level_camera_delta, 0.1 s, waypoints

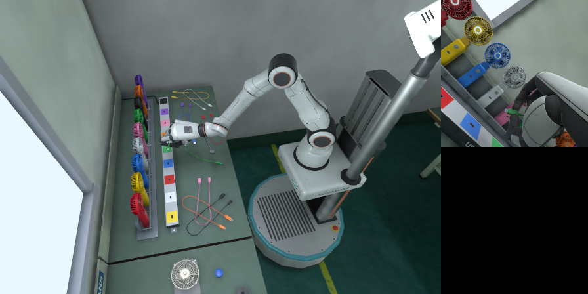R -278 1016 857, -67 73 13, -74 -63 -24, 0, tips 24 53 154, 27 80 157, 9 64 90, -15 61 80, -31 59 72. Base. Camera 1137, -1 77 64, 100 1 0

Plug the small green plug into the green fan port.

R489499521494527500501t502514494i502487493m500500500r500500501l500499501 B500500500
